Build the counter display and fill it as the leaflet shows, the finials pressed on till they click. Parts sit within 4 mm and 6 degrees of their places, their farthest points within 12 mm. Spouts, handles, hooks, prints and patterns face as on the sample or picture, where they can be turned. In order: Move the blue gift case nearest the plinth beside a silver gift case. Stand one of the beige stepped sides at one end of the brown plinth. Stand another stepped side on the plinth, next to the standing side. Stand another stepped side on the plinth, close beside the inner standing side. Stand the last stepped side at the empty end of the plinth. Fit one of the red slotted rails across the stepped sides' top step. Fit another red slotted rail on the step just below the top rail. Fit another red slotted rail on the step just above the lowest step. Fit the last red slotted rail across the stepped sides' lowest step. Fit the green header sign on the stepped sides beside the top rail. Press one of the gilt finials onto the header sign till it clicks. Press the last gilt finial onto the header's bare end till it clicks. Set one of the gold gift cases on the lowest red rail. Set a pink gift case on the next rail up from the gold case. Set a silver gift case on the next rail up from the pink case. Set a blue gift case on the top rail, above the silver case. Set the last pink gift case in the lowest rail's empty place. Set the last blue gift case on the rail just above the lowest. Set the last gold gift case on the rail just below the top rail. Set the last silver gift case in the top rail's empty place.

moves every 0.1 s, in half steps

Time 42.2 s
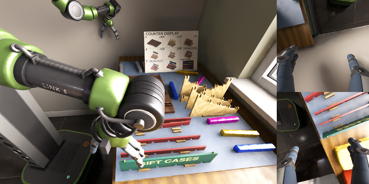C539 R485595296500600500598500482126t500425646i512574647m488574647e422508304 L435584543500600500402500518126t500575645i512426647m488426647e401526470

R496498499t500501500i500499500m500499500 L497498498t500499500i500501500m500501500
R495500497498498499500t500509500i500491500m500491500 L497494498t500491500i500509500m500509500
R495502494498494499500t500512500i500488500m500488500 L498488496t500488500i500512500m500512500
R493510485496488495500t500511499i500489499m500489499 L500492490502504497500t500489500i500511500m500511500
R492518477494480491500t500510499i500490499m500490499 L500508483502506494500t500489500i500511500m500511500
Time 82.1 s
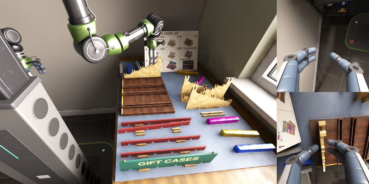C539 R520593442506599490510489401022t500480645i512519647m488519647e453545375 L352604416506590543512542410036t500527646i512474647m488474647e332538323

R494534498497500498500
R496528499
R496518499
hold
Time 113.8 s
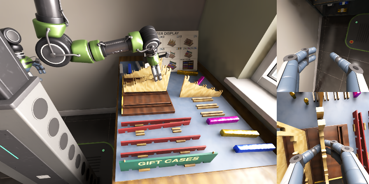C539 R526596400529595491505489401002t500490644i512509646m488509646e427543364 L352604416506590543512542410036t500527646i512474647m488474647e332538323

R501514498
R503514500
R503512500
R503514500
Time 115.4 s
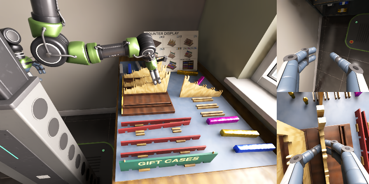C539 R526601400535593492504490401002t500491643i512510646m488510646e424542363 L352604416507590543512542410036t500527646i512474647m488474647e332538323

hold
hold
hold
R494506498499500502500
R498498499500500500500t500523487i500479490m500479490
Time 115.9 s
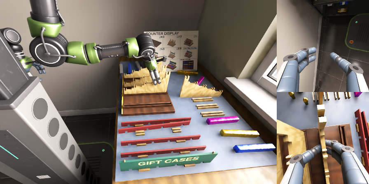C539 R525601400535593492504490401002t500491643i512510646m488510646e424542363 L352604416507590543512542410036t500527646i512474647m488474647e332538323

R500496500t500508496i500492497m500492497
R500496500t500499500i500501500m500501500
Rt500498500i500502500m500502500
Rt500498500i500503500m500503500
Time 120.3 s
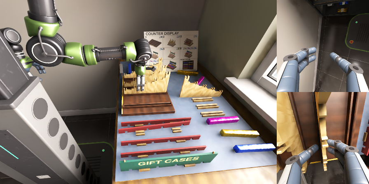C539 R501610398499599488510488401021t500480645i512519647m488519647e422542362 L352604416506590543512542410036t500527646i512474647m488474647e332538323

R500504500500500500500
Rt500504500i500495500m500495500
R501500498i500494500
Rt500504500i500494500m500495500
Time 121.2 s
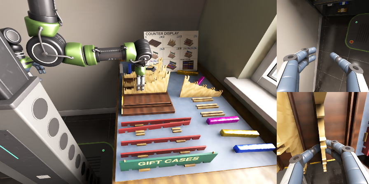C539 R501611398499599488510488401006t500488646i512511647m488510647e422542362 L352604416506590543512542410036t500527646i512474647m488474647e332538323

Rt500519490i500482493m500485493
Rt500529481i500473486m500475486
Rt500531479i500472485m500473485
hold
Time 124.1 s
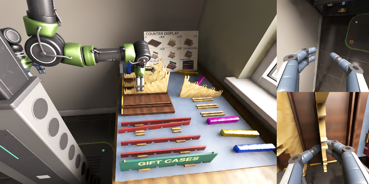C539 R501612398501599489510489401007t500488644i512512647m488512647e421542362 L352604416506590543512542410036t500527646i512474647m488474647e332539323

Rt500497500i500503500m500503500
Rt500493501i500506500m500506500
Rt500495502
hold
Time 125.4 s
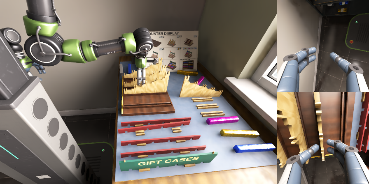C539 R503597397501600491509490401020t500481645i512518647m488518647e421542363 L352604416506590543512542410036t500527646i512474647m488474647e332538323

R573388493504504498500t500499500i500501500m500501500
R595406494504504498500
R614424495504504498500
R627442497502504497500
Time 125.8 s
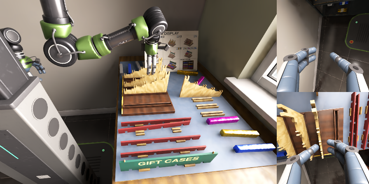C539 R517581397502600493506493400021t500480646i512519647m488519647e435545367 L351604416507590543512542410036t500527646i512474647m488474647e332538323

R635458500502502497500
R638472500502502497500
R640484499
R640496499502500497500
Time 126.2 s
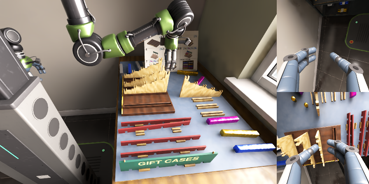C539 R539575397503600494505494400022t500480646i512519647m488519647e457545371 L352604416507590543512542410036t500527646i512474647m488474647e332538323

R639508501501500496500
R638520503502500494500
R635532503
R631544505502502494500
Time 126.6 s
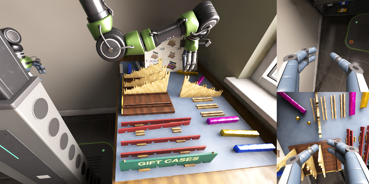C539 R559577398505600495505495400022t500480646i512519647m488519647e477541373 L352604416506590543512542410036t500527646i512474647m488474647e332538323

R626554506
R619564509499500494500
R612572508499500494500
R592574509
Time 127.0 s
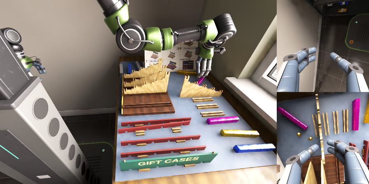C539 R580586399506600495504495400022t500480646i512519647m488519647e494533375 L352604416506590543512542410036t500527646i512474647m488474647e332538323

R571572507501500496500
R544560504
R520546502
R507526500
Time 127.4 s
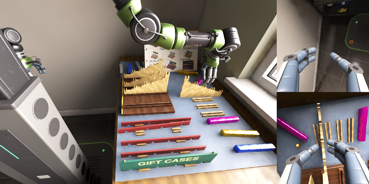C539 R592599401508600495504495400022t500480646i512519647m488519647e504526376 L352604416506590543512542410036t500527646i512474647m488474647e332538323

R500512500
hold
hold
hold
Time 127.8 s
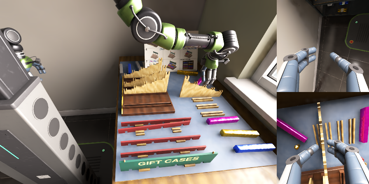C539 R593600401508600495504495400022t500480646i512519647m488519647e505526376 L352604416506590543512542410036t500527646i512474647m488474647e332538323

R498498499
R498502499
R497508498501500498500
R496520499
R494532498
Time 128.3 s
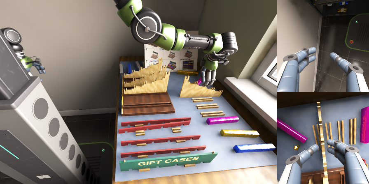C539 R592602401509600496504495400022t500480646i512519647m488519647e505526376 L352604416506590543512542410036t500527646i512474647m488474647e332538323

R496540499
R496542499
R496538499
R497532498500498497500
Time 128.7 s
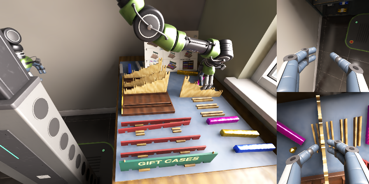C539 R592609401509600496504495400022t500480646i512519647m488519647e506524376 L352604416506590543512542410036t500527646i512474647m488474647e332538323

R498520499
hold
R498504499500500500500
hold
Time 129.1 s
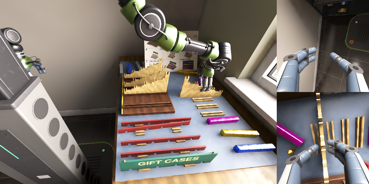C539 R592611401510599496505495400022t500480646i512519647m488519647e507524376 L352604416506590543512542410036t500527646i512474647m488474647e332538323

Rt500505500i500494500m500494500
hold
Rt500505500i500494500m500494500
Rt500505500i500494500m500494500
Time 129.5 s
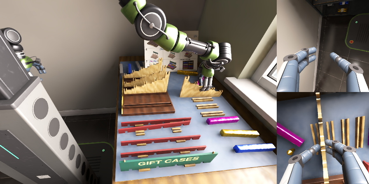C539 R592612400509599496505495400011t500485646i512513647m488513647e508523376 L352604416506590543512542410036t500527646i512474647m488474647e332538323

Rt500505500i500494500m500494500
Rt500505500i500494500m500494500
Rt500506498i500494498m500495498
Rt500519490i500484492m500485492
Rt500530480i500475486m500476486
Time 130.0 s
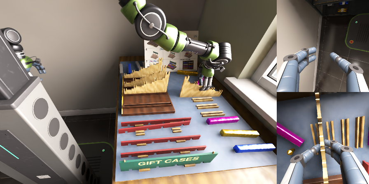C539 R592612400509599496505495400005t500488646i512510648m488510647e508523376 L352604416506590543512542410036t500527646i512474647m488474647e332538323

Rt500533477i500473484m500473484
R498490499i500472484m500472484
R498478499t500531479
R495466497498496499500
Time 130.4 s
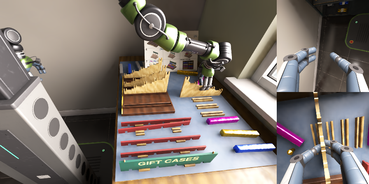C539 R592611400509599496505495400002t500490644i512509647m488510647e507524376 L352604416506590543512542410036t500527646i512474647m488474647e332538323

R491454489494490498500
R486448478487480498500
R480448469482470497500
R476452461479462495500
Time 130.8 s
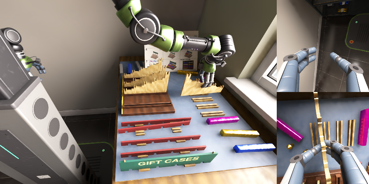C539 R591604398512599491514490402002t500490644i512509647m488509647e503527376 L352604416506590543512542410036t500527646i512474647m488474647e332538323

R474456457477458494500
R472458456476456493500
R470460456474456491500
R469460458475456490500
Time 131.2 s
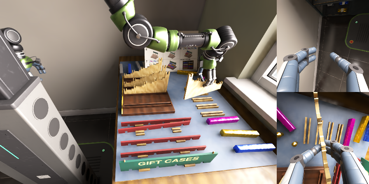C539 R587597391519596482536476410002t500490644i512509647m488509647e497531375 L352604416506590543512542410036t500527646i512474647m488474647e332538323

R466462458475458490500
R464464457476458488500
R462464456475458487500
R460464457476458485500
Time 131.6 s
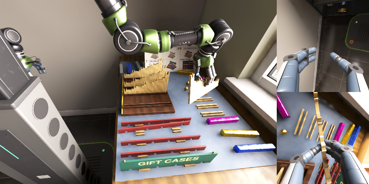C539 R582591384531592476554462425002t500490644i512509647m488509647e488536374 L352604416506590543512542410036t500527646i512474647m488474647e332538323

R457464457476456485500
R452466456478456487500t500530480i500472483
R450466457478458487500
R447466457478458487500
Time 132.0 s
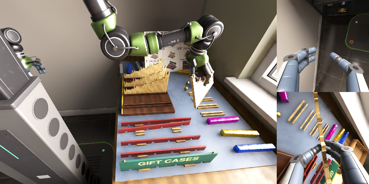C539 R575586377545585474566449446002t500490644i512509647m488509647e477541373 L352604416506590543512542410036t500527646i512474647m488474647e332538323

R446468459478458487500
R443468459478456487500
R439468462480456486500
R436468462482454487500
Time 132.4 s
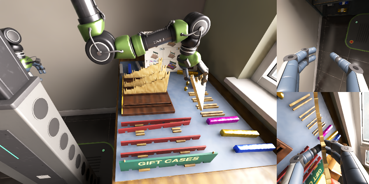C539 R567580370558578477572438469002t500490644i512509647m488509647e464544371 L352604416506590543512542410036t500527646i512474647m488474647e331538323

R432470464483454490500
R433472467483454493500
R430474470482454494500
R431476476485452497500
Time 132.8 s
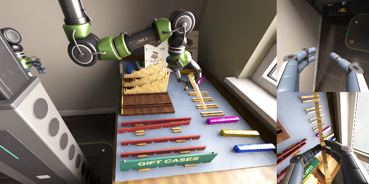C539 R557576365566574487574433495002t500490644i512509647m488509647e450545370 L352604416506590543512542410036t500527646i512474647m488474647e331538323

R432478478486452500500
R434480482486452502500
R436484486487452505500
R440488491487452508500
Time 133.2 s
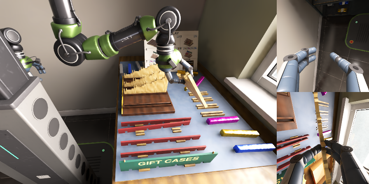C539 R546572362568573500572433520002t500490644i512509647m488509647e439545370 L352604416506590543512542410036t500527646i512474647m488474647e332538323

R442492495489452509500
R447496499487452511500t500530481i500471483m500471483
R449500503489452512500
R453504504489452512500
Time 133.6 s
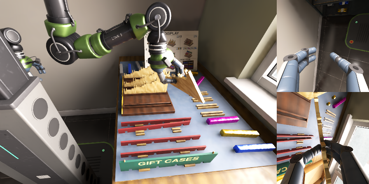C539 R537572362562577512567439543002t500490644i512509647m488509647e433544371 L352604416506590543512542410036t500527646i512474647m488474647e332538323

R455508508491452513500
R460512511491452513500
R464514513490452515500
R465518514490452517500
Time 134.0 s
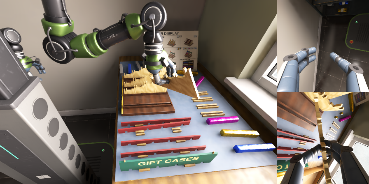C539 R530574363552582524556447563002t500490644i512509647m488509647e430544372 L352604416506590543512542410036t500527646i512474647m488474647e332538323

R470520515490454517500
R471522516490454517500
R473524517487454518500
R473526517487454518500
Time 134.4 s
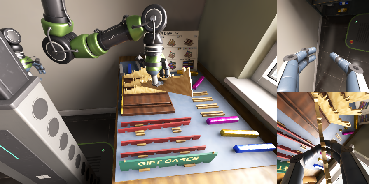C539 R525577366536588530542456579002t500490644i512509647m488509647e430544371 L352604416506590543512542410036t500527646i512474647m488474647e332538323

R476528517486456520500
R477530518488456521500
R478532517485458521500
R478534517484458523500
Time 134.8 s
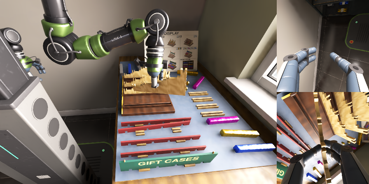C539 R520582369518594530525466591002t500490644i512509647m488509647e431544370 L352604416506590543512542410036t500527646i512474647m488474647e332538323

R481536516484458523500
R481538516481458523500
R482540514481460523500
R482544514481464520500t500530482
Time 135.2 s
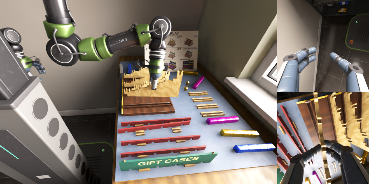C539 R517589372499598522507478597002t500490644i512509647m488509647e434545368 L352604416506590543512542410036t500527646i512474647m488474647e332538323

R486546512482468519500
R489546509485476514500
R494542505491484509500
R496532502
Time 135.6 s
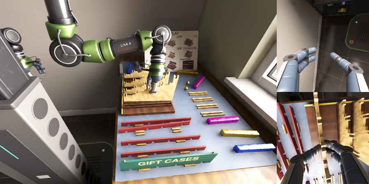C539 R515596373488599512493487599002t500490644i512509647m488509647e436545367 L352604416506590543512542410036t500527646i512474647m488474647e332538323

R497518500
R498508499
hold
hold
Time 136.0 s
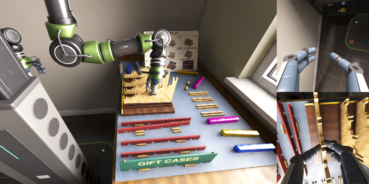C539 R515599373487598511492488599002t500490644i512509647m488509647e436545367 L352604416506590543512542410036t500527646i512474647m488474647e332538323

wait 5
R498500499
hold
hold
R498502499
R498506499502502501500
R498510499
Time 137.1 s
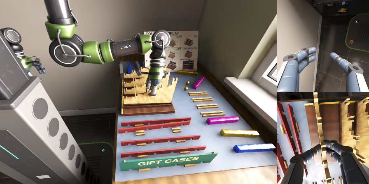C539 R514600373487598512492487599002t500490644i512509647m488509647e436545367 L352604416506590543512542410036t500527646i512474647m488474647e332538323

R498512499503504500500t500529483i500471482m500470482
R500512500
R500514500
R503514500
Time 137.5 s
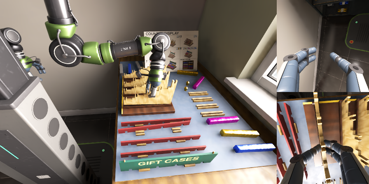C539 R514602373487598513494486599002t500490644i512509647m488509647e436545368 L352604416506590543512542410036t500527646i512474647m488474647e332538323

R503514500
R506512499
R504514501
R506516499
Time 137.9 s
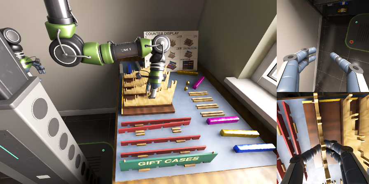C539 R514604373487598513494486599002t500490644i512509647m488509646e436545368 L351604416507590543512542410036t500527646i512474647m488474647e332538323

R504518501
R504520501
R504520501
R504522501
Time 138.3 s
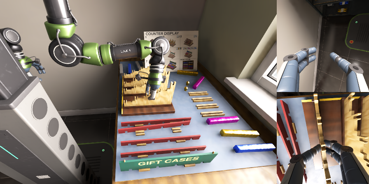C539 R514606373487598513494486599002t500490644i512509647m488509646e436545368 L351604416507590543512542410036t500527646i512474647m488474647e332538323

R503520500500500497500
R500518500499500494500
R496518499500500493500t500532479i500473485m500473485
R493520500500500493500
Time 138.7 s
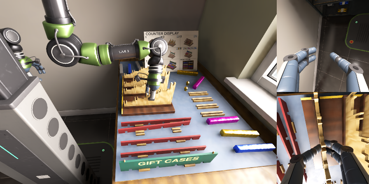C539 R514607373491599513493486599002t500491644i512509647m488510646e435545367 L351604416507590543512542410036t500527646i512474647m488474647e332538323

R493520500501500496500
hold
R494518501500500500500
hold
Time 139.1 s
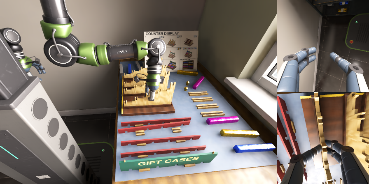C539 R514607373493599513493486599002t500492643i512510647m488511647e433544367 L351604415507590543512542410036t500527646i512474647m488474647e332538323

hold
R497508500
R498504499502500501500t500523487i500477489m500477489
R500502497t500508496i500492497m500492497
Rt500499500i500501500m500501500
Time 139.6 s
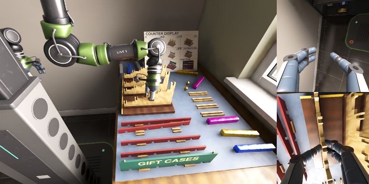C539 R514607373493599514493485599003t500491643i512511647m488512647e432544367 L352604416506590543512542410036t500527646i512474647m488474647e332539323

Rt500498500i500502500m500502500
Rt500497500i500503500m500502500
Rt500497500i500503500m500503500
Rt500493501i500506499m500505499
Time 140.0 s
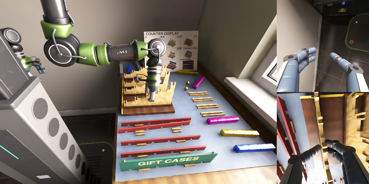C539 R514607373493599514493485599010t500487643i512515647m488515647e432544367 L352604416506590543512542410036t500527646i512474647m488474647e332539323

Rt500494502i500504499
hold
Rt500498501m500501500
hold
R500492500
R500484500t500499501
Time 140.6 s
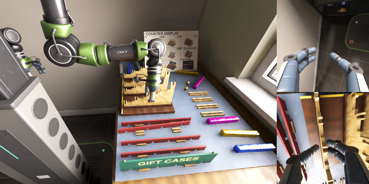C539 R514607373493599514493485599019t500482645i512518647m488518646e432544367 L352604416506590543512542410036t500527646i512474647m488474647e332538323

R500472500
R498464499
R498464499
R498470499
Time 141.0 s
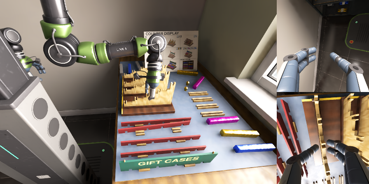C539 R514602373493599514493485599020t500481646i512518647m488518646e432544367 L352604416506590543512542410036t500527646i512474647m488474647e332538323

R500482500
R500490500
hold
hold
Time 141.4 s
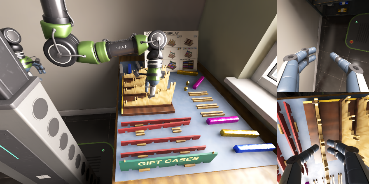C539 R514600373493599514493485599020t500481646i512518647m488518646e432544367 L352604416506590543512542410036t500527646i512474647m488474647e332538323

hold
R500494500 L500494500
R500482500e502482501 L500482500e500482500
R501468498e500468500 L500468500e500468500
R500462497e500458500 L498462499e500458500
